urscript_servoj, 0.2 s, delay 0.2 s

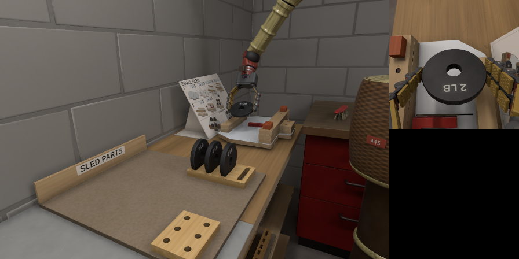R joints 67 38 40 65 39 59 46, 404 -489 134, 41 41 -81, 66 -75 -5, 109. Torso joints 427. Base. Camera 987 504 390, -32 -90 -29, -94 34 -3
servoj([1.1669, 0.6566, 0.6902, 1.1340, 0.6813, 1.0352, 0.8026])
rq_move(44)
set_torso([0.427])
set_base([0.000, 0.000, 0.0000])

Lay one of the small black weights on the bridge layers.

servoj([1.3147, 0.7252, 0.6985, 1.0846, 0.9026, 1.0725, 0.7462])
rq_move(63)
set_base([0.000, 0.000, -0.0003])
